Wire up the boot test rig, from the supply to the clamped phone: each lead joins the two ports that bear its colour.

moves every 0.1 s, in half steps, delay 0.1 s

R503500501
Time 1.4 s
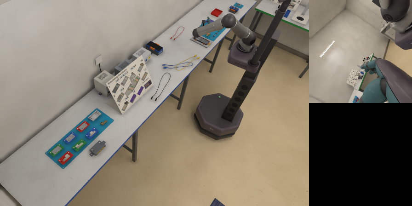C551 R661796731528488595596502472096t515488623i521606624m504606625r487607622l472604602e661743646

R504498502
R507498503498502501500
R511494507498504504500
R519492512497508507500
R524488516495510508500
R531484521495514510500
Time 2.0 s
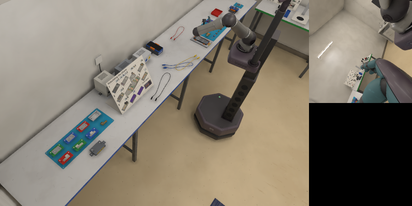C551 R664795732533490594595505468096t515488623i521606624m504606625r487607622l472604602e662741648

R538480524493516511500
R545478529492520514500
R551478530492522517500
R555480532491524524500e529458548
R535494535493520539500e537454553
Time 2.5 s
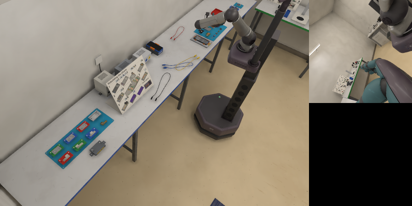C551 R674791738547501588587513453096t515488623i521606624m504606625r487607622l472604602e666733656

R479522531502510564500e537458553
R409550520510498585500e529470543
R349562502515494601500e523476538
R315554484514498611500e521480534
R291536463510506620500e522480533
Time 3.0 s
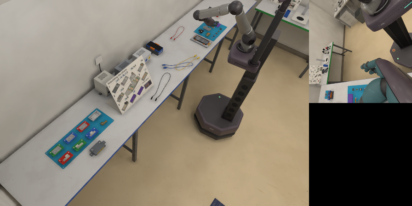C551 R652802741540525588560566454096t515488623i521606624m504606625r487607622l472604602e672726666

R271508442501514628500e525478534
R253472421490522635500e528478535
R244436394474526638500e532478534
R271436361451514623500
R330472339438486591500
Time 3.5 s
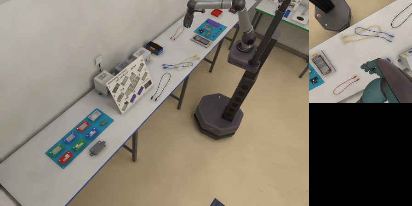C551 R597798721509563578470576442096t515488623i521606624m504606625r487607622l472604602e678722673

R390510330439460565500e529482517
R426528332448452553500e526486512
R445520339457456552500e525486511
R458510350462466553500e525486511
R471498368468476552500e526486512
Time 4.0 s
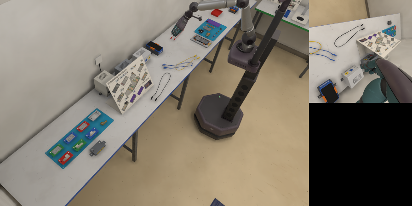C551 R575801683457580543468531410096t515488623i521606624m504606625r487607622l472604602e685718676

R483494387476488550500e525488511
R496494409484498543500e525488511
R511500430493508535500e527488509
R526506454499516526500e527490509
R527500486505528520500e525490511
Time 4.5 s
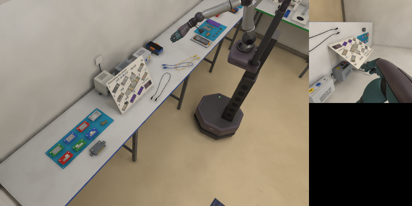C551 R572800663433566534462509408096t515488623i521606624m504606625r487607622l472604602e691715678

R509472530507546519500e523492514
R488438573506562517500e518494517
R485420598502570515500e514496519
R496426601495574508500e509500523
R505450586486574499500e492508529
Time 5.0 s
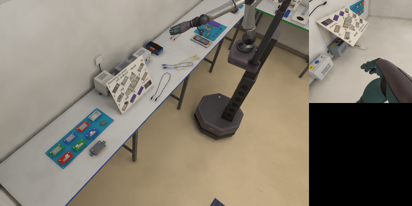C551 R572788678449557564424505435096t515488623i521606624m504606625r487607622l472604602e695714682

R510484566473574491500e472518538
R512510551463572485500e456526548
R521524539455570480500e453532554
R531526528453566477500e457534556
R543522516453560472500e461536559
